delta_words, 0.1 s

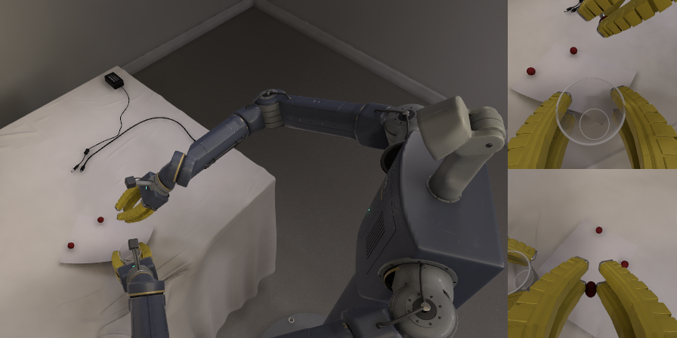R -267 1140 722, -71 67 -24, -32 0 95, 12. L -237 1197 624, -36 56 75, 90 0 43, 46. Camera 1288, 8 77 63, 99 -10 0

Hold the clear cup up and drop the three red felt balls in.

R right 25 up 13 near 48 ccw 9 close 3 L right 0 close 3
